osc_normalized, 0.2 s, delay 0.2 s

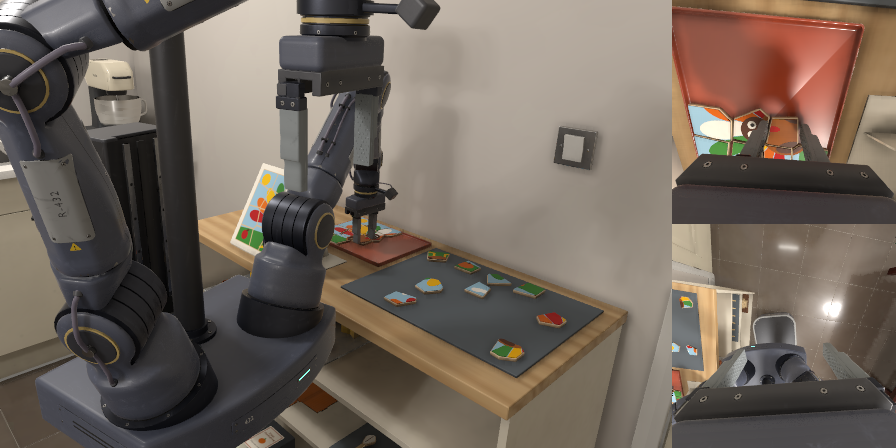R 353 -129 454, 0 0 -100, 0 -100 0, 110. L -58 661 26, 0 0 -100, -27 -96 0, 46. Base. Camera 644 -570 587, -51 79 -35, 84 55 2

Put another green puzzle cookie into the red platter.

[0.000, 0.000, 0.000, 0.000, 0.000, 0.000, -1.00, 0.001, 0.001, 0.053, 0.000, 0.000, 0.000, -0.07, 0.000, 0.000, 0.000]
